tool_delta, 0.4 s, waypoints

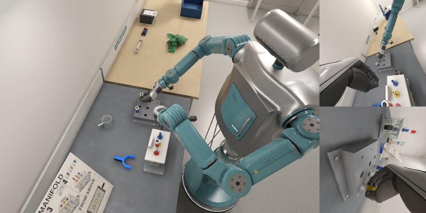R -44 1008 891, -82 55 19, -22 0 -97, 12, tips 15 34 125, 23 61 126, 7 60 126. L 54 775 532, 0 100 0, 41 0 -91, 0, tips 15 -44 124, 22 -54 126, 4 -49 125. Base. Camera 1066, 5 77 63, 100 -6 0

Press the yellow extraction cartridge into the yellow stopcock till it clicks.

R464500477500500500488t501507498i499497499m500498499 Lt500498499i499503500m500500500 B500500500
